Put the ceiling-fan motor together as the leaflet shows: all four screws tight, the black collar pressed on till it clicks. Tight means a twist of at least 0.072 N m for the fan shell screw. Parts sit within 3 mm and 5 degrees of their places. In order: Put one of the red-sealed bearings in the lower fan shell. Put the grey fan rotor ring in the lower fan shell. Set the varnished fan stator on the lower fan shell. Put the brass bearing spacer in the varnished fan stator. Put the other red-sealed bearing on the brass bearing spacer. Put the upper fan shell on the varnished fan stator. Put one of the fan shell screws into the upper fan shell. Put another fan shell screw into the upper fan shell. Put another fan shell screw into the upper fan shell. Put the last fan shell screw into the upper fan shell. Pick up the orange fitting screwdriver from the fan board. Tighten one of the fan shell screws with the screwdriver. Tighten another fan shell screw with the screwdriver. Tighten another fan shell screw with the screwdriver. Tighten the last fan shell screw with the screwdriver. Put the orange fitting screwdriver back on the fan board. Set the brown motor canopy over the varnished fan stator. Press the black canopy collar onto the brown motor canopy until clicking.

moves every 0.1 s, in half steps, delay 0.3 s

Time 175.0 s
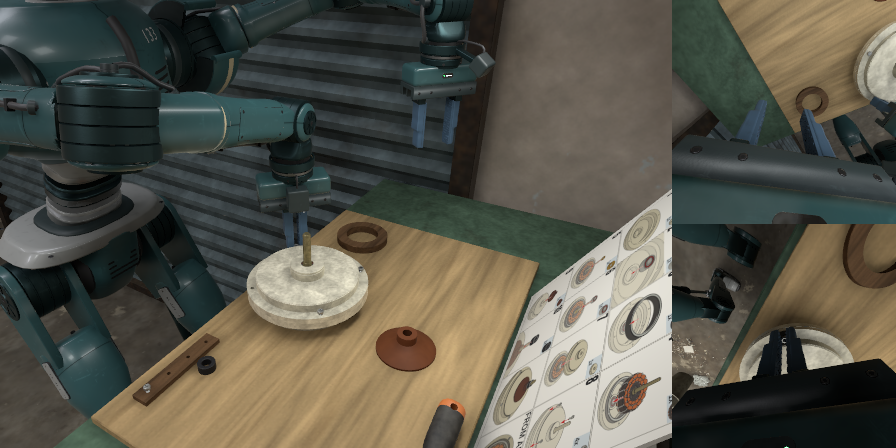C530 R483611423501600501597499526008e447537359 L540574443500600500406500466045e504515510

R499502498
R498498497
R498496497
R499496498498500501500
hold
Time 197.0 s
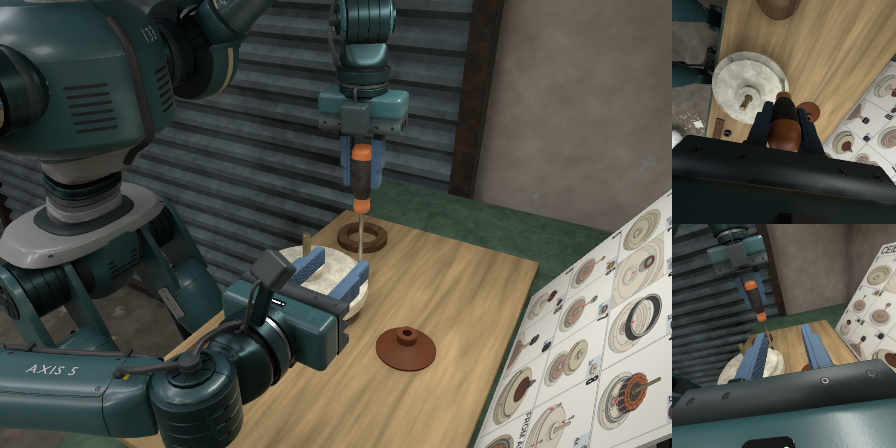C530 R501575359550500586586500450044e399575324 L508576407502600500581498442029e497496478

L501508502500622500500
L501508502500622500500e517528509
L503508501500624500500e516528507
L503506501500624500500e515526505
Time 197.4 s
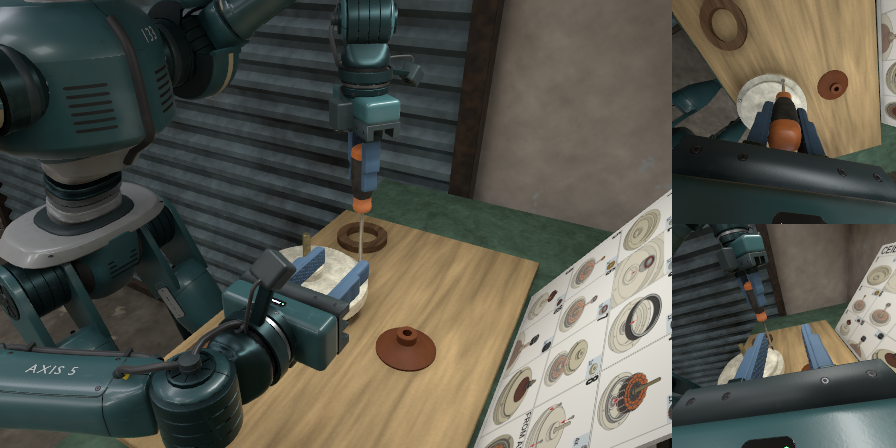C530 R501575359550500586586500450044e399575324 L508576407500600499519499402029e501503481

L503506501500622500500
L503506501500620500500
L503506501500622500500
L503506501500622500500
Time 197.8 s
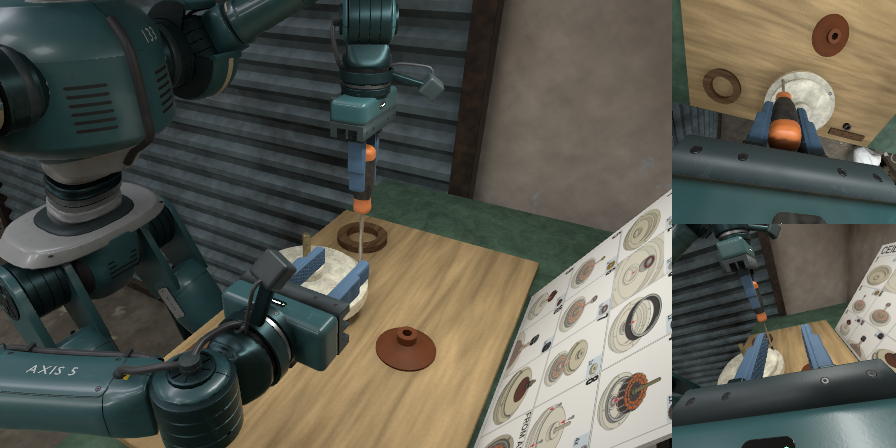C530 R501575359550500586586500450044e399575324 L508576407499600499437499423029e504508482

L503506501499622498500e508520502
L503506501499622498500
L503506501499622498500
L503506501500622500500
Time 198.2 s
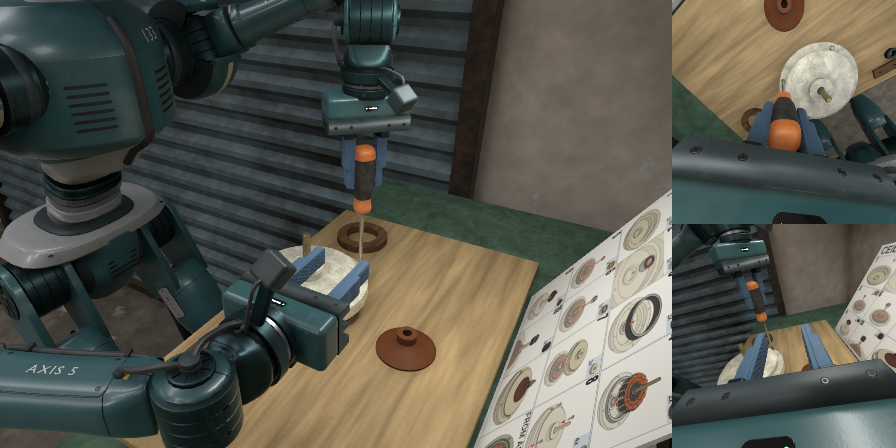C530 R501575360550500586586500450044e399575324 L508576407498600500400498509029e507513482

L503506501502622499500e505516501
L503506501501622497500
L503506501501622497500
L505506501500622500500
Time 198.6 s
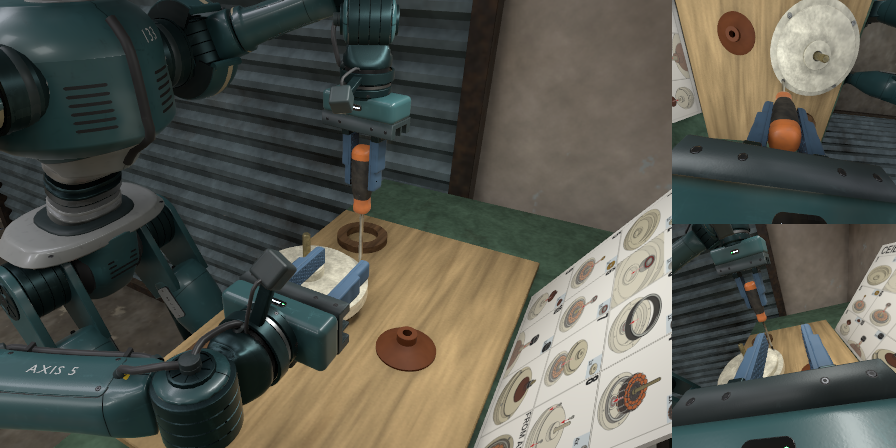C530 R501575360550500586586500450044e399575324 L508576407499600501434499575029e508517482

L505506501500622500500e504512502
L504506500502622499500
L503506501501614497500
L503506501501574497500
